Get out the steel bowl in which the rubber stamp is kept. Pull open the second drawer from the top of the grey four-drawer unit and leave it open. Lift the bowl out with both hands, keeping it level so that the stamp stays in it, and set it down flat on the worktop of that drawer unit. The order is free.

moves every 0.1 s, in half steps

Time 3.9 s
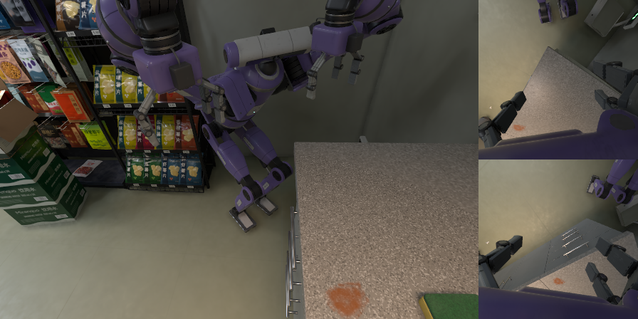C542 R466574355501600500579499562128e425553417 L554585408500600500579500561128e607555465

hold
R500494500 L499494502e502504494
R499482502e499482504 L497482501e501506484
R499468504e496468505 L497468501e500500479
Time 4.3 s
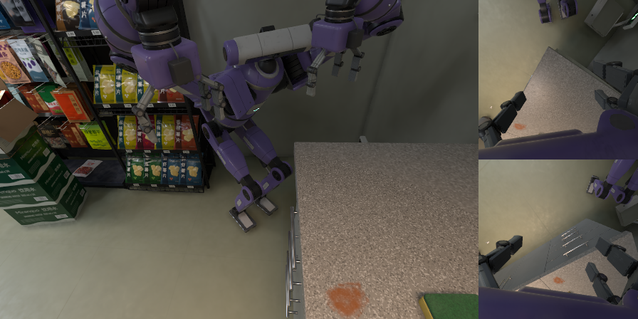C542 R466571355501600500579499562128e425551417 L554582408500600500579500561128e607556464

R497456503498500499500e497458503 L499456502e497490482
R497446501e502456501 L499446502e491476489
R500452500e503458499 L500454500e490466499
R501460498e501460498 L501460498e492462504
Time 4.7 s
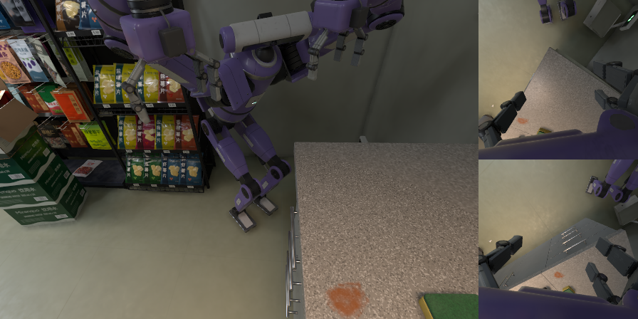C542 R465561356501600500579500562128e425542418 L554572408500600500579500561128e605551462

R501462498e500460500 L500462500498500499500e494460506
R500462500e500460500 L500460500e494460506
R502462501e500462500 L502462501e494460506
R503464499e500462500 L501464498e494462504
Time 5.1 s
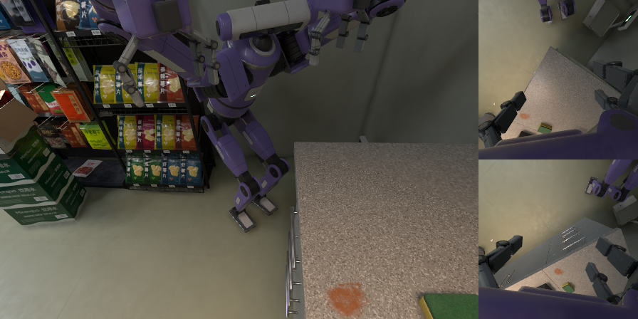C542 R466552356501600500579500562128e426533417 L554562408500600499579500562128e604542463

R501464498e500462500 L501466498e494462504
R501470498e498464499 L501472498502500501500e496464505
R501484498502500501500e496474499 L503484499e499476502
R503496497
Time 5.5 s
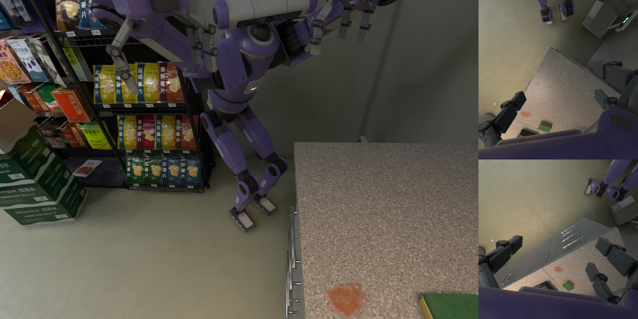C542 R466547355501600501579499562128e425525417 L554557408500600500579500561128e604535464

hold
R500500500
hold
hold
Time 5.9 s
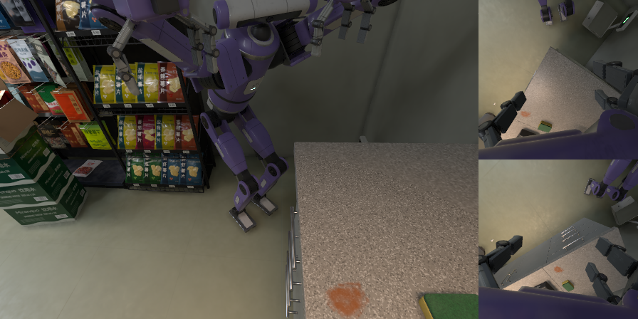C542 R466547355501600501579499562128e426525417 L554557408500600500579500562128e604535464

R506520489501502496496
R512542475502506492490
R517566459503508490500
R524580453502510486483
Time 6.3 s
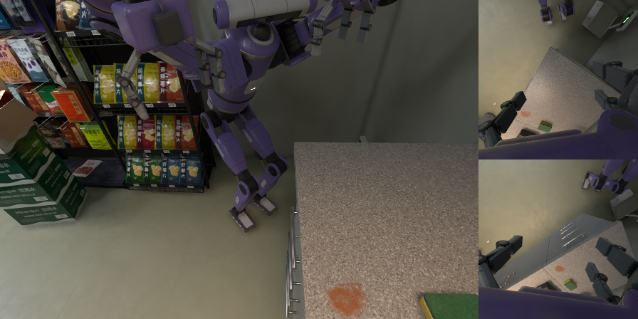C542 R469558349506600502581493558127e424529413 L554557408500600500579500562128e604535464

R525586454503512484500
R525586454502512486480e487542468
R527588456502512486500e488542471
R527590461503512484492e484548472
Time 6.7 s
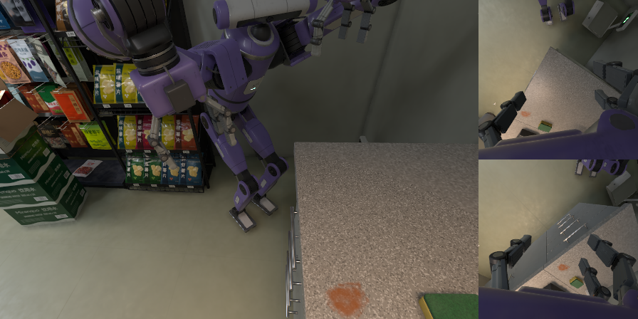C542 R475577339517598504585483549102e421539406 L555557408500600500579500562128e604535464

R526592464503512484500e481552473
R527594469503512484492e485550476
R528594471503512484500e487544481
R529594476503512484492e490534486
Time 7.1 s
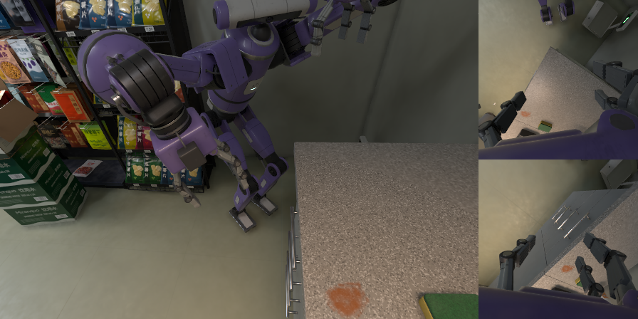C542 R481598332529596505587472541088e418550400 L554557408500600500579500562128e604535464

R530594480502512482500e492522491
R528596484504512482491e496518492
R529594488504512482500
R530596491504514482491
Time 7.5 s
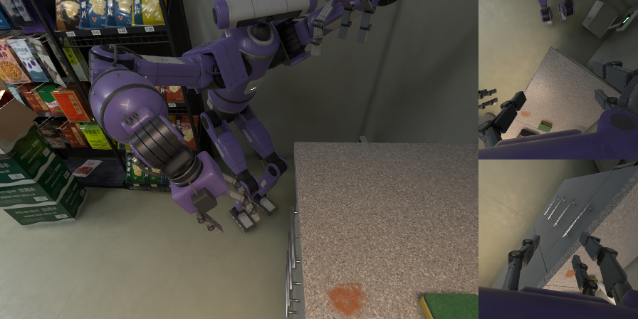C542 R488620329542591505586459531073e417555398 L554557408500600500579500562128e604535464

R529598495504514482500
R528598498503514484490
R530596505504514482500
R530594510502516480490
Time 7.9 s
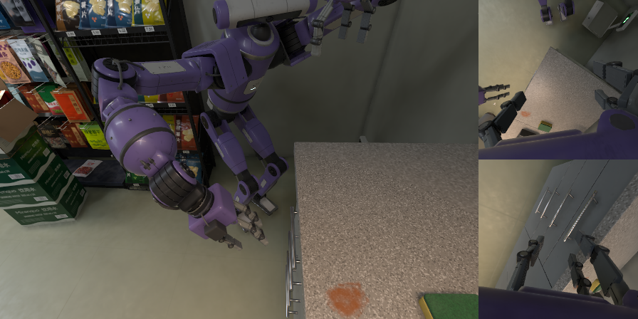C542 R495641330554584503582447520057e416562395 L554557408500600500579500562128e604535464

R529596514504516482500
R528596517504514482491
R529596522504516480500
R531592527505518478491
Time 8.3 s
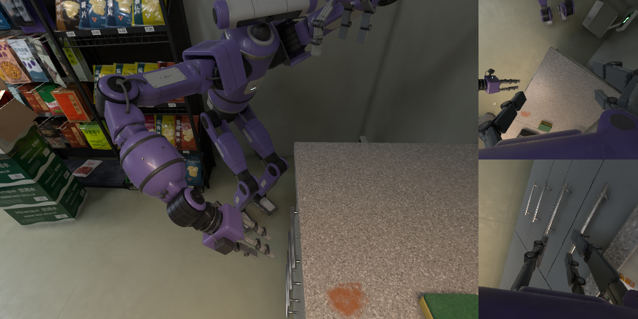C542 R501662334565576499576435509041e416572392 L554557408500600500579500562128e604535464

R532590531505516478500 L500500500
R530590537504516480500e482582503 Le500502500
R529590541504516480500e472602516
R526584544504516480500e471612526
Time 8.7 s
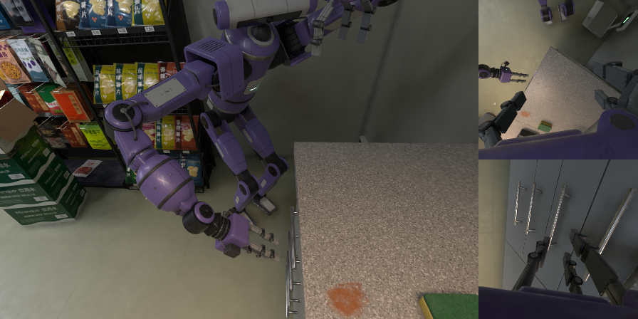C542 R508682342576565493565424497035e412590393 L555557408500600500579500562128e604535464

R522564536503512484500e476598530
R517544526501508490500e483572526
R508524513
R503508505501502498500
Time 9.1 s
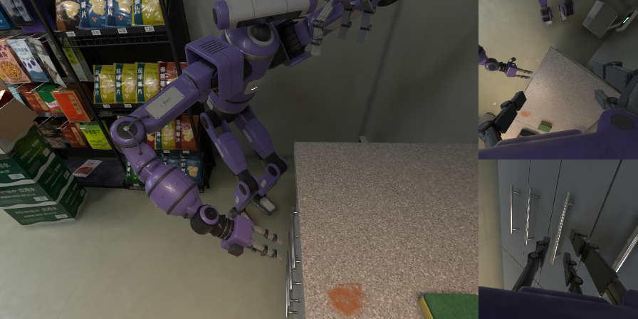C542 R511691347579560490560420493035e408606398 L554557408500600500579500562128e604535464

R500500500
hold
hold
hold
R509508499
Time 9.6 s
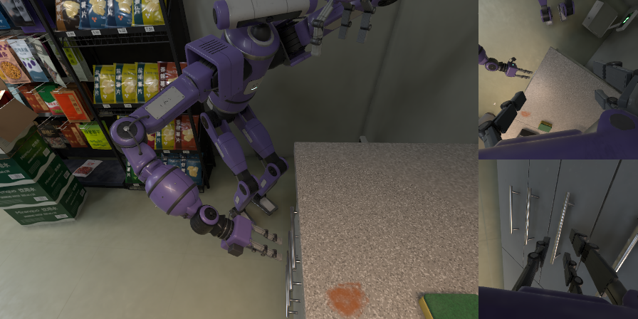C542 R511691347579560490559420492035e408606398 L554557408500600500579500562128e604535464

R524520497500498500500
R537530495
R542532495500498500500
R537530495
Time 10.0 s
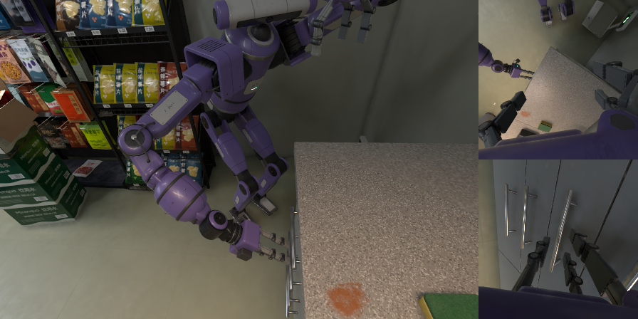C542 R518696346580560491559420493035e413613396 L554557408500600500579500562128e604535464

R530524497
R524520497
R517514499
R511510499499500502465
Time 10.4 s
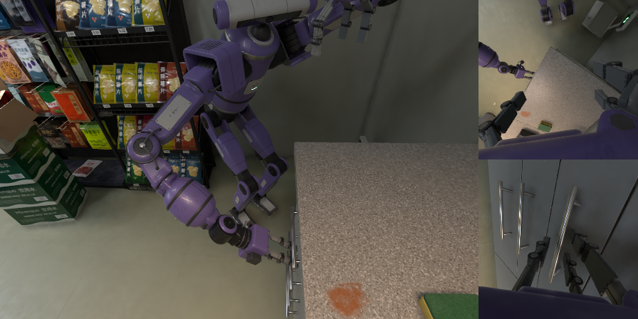C542 R524701346580560491559420493035e418618394 L554557408500600500579500562128e604535464

hold
hold
hold
hold
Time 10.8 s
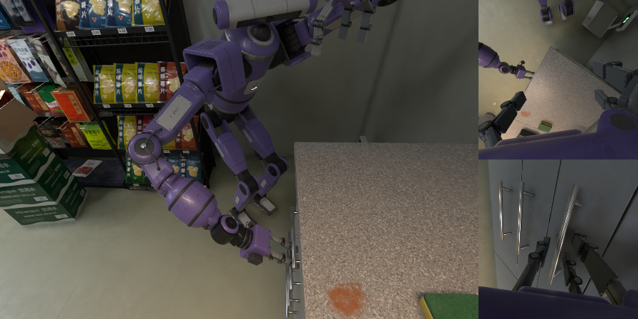C542 R524701345579560491560420494034e419618393 L554557408500600500579500562128e604535464

R500500500
hold
hold
R485502501
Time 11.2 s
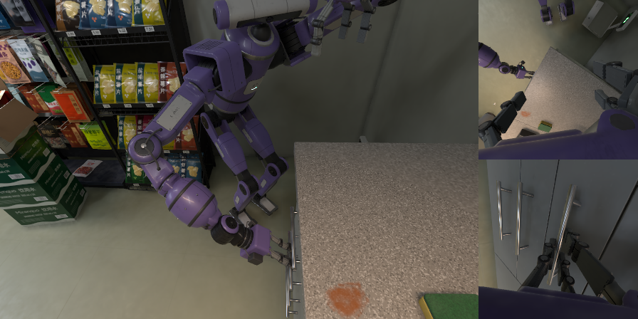C542 R525701345580560491559420493011e419618393 L554557408500600500579500562128e604535464

R461502504
R430502507
R402504510
R391504511
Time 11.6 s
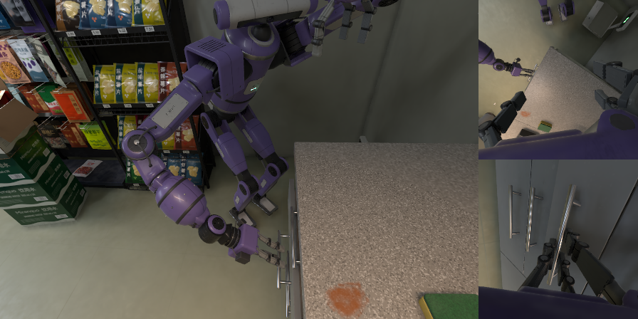C542 R512701347580559491559419493011e411617400 L555557408500600500579500562128e604535464

R393504512
R398504509
R398504509
R396504509
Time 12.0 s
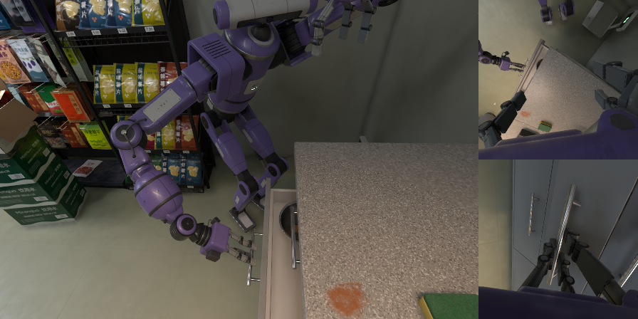C542 R489701350580559491559419493011e400614410 L555557408500600500579500562128e604535464

R394504508
R395504506
R397504507
R395502506499500504500
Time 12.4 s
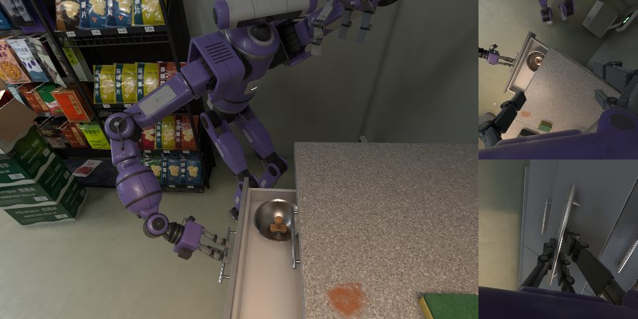C542 R467701353580559491559419493011e393613420 L555557408500600500579500562128e604535464

R393502505
R393502505
R395500506498502506500
R395500506498504506500
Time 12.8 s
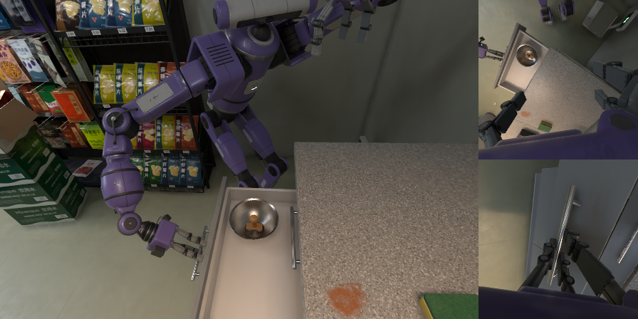C542 R444701355579560492560420492011e389612427 L555557408500600500579500562128e604535464

R395498506
R404498505
R425498503
R456498499
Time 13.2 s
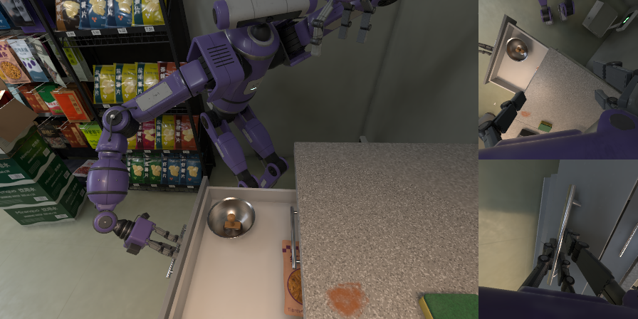C542 R425701358579561491561421492011e387613430 L554557408500600500579500562128e604535464

R482498496
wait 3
R500500500500500500500
hold
hold
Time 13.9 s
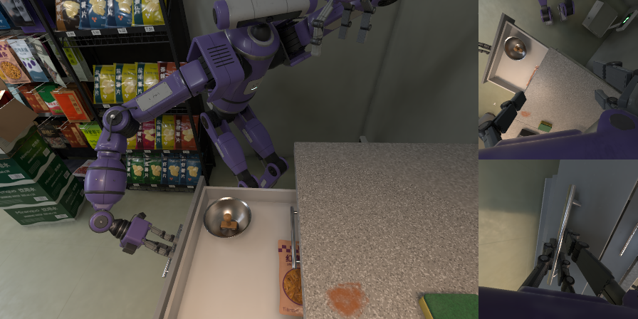C542 R423701358578561491561421492011e387613431 L554557408500600500579500562128e604535464

hold
R500500500500500500531
hold
hold
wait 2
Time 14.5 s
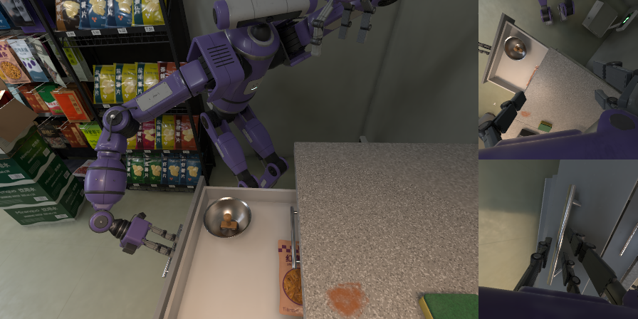C542 R423701358578561491561421492037e387613431 L554557408500600500579500562128e604535464

hold
R494496500 L494506498498504499495e497494501
R480484498497502501500e494498513 L478524495497512497500e494488504
R469470498e491500520 L461544492495520496487e491496495
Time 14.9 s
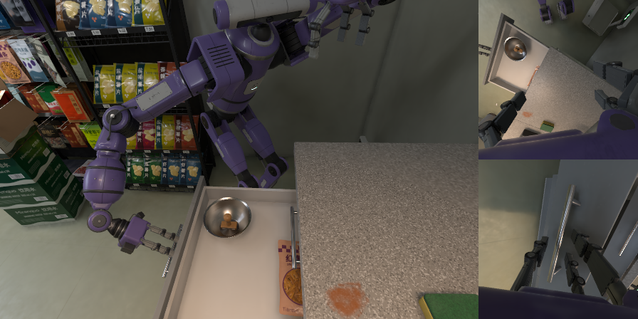C542 R421699358578562490561421492042e386613432 L552560407501600499581500558127e603534464

R465458503497496501500e491498520 L443562488493528496500e488514477
R474452502497488503500e493496515 L433574485493534496488e486526466
R491454503494482504500e496492505 L430578484493538496500e483530463
R506454502492476504500e497486495 L429578485491538495489e479528462
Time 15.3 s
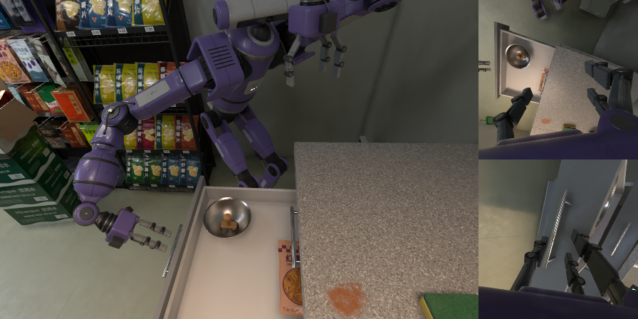C542 R415691358577563493563423498042e385611435 L541573404503600494592499540107e600538458

R510454501492474506500e498474487 L429578485491536495500
R510456501494474506500e500468487 L429578485491536495489
R512456502494474506500e500468487 L429576485491536495500
R516460501492476504500e500470487 L430578484491536495490
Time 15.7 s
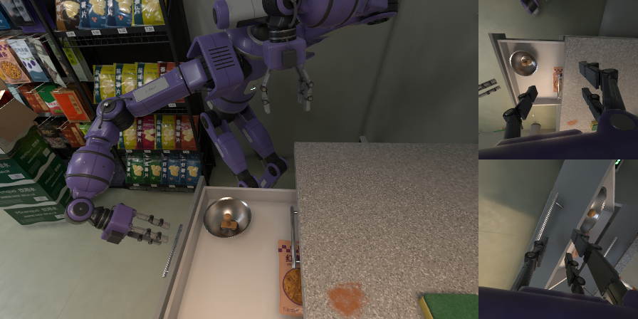C542 R418679359574567505566427517042e384605432 L523592401505599485600496509089e593544449

R520466502492476504500 L430578484490536497500
R523472501494474506500 L429578485490538497490
R527478500494474506500 L431578486491538495500
R532484500492476506500 L432582489491536495489
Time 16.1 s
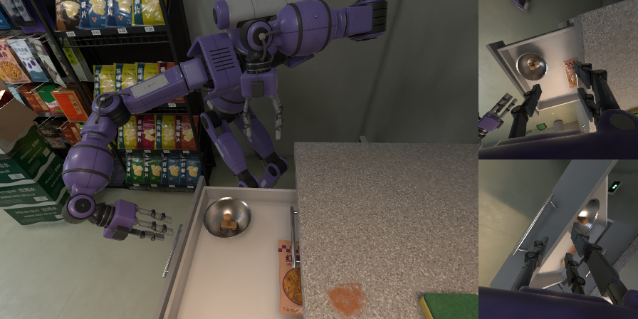C542 R423673359568571515564431534042e385599429 L507610397504597478598491481073e584553440

R535490501492476506500 L433582493489536494500e461538471
R541494503494474506500 L435584498489538494492e462534475
R546500500492474506500 L441584502491538495500
R548506501492476506500 L444584505491538495496
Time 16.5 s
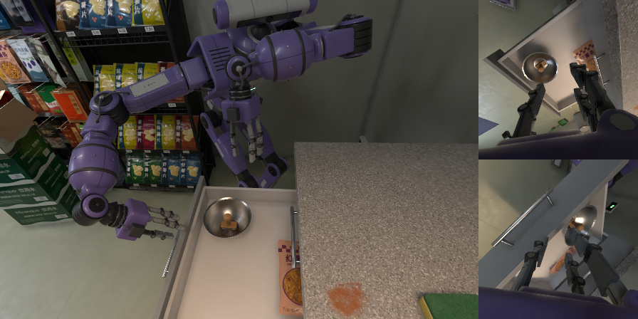C542 R432672360561576523559437550042e387596424 L493628397501596470588485455057e574562434

R550508501492476506500 L446584510491538495500
R550508501494474506500 L449584515489540494497
R551508500494476506500e520484464 L452586518489540494500e466538487
R551508500492476506500 L455586521491538495496e466536489
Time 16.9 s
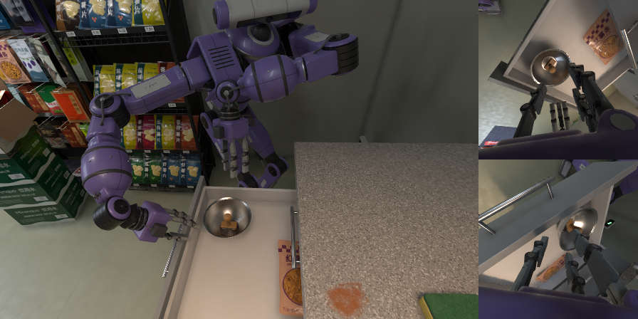C542 R443674360552580530552443564042e391594417 L481647400496593464569477432051e566571430

R548510501492476506500 L457586524491538495500
R540508500492480504500 L464574520492532498500
R521502500497490503500 L482540511496518499500e495548496
Le511548499
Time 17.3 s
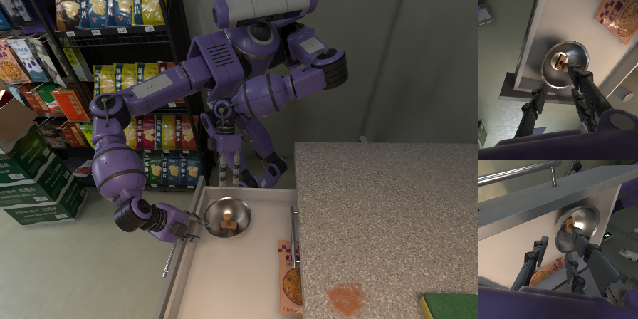C542 R451675360545583533544448573042e394592412 L473662404490592461552472419047e561581428

R502500501500498500500 L500502500500500500496e510550501
R517504499497490501500 L487532508496512499500e496548501
R536508499494482504500 L469566517493528496500e482572503
R540508500492482504500 L466572521493530496500e480572504
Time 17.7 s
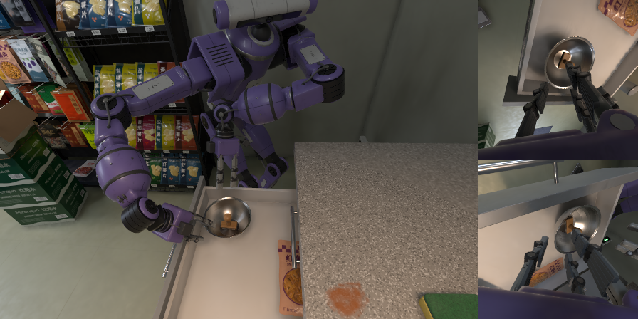C542 R455676360541585534539450577042e397592409 L470669406487591460542469415043e560594428

R532504500495486503500 L472554516492524498500e486556506
R516502501497492501500 L484530512496514499500e496536505
R506500500
hold
